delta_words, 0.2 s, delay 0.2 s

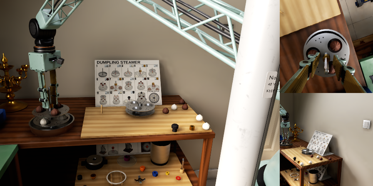R -419 406 1030, 0 100 0, -33 0 -94, 46. Camera 546, 1 32 95, 100 -3 0

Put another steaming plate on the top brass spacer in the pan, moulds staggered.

R up 22 open 1
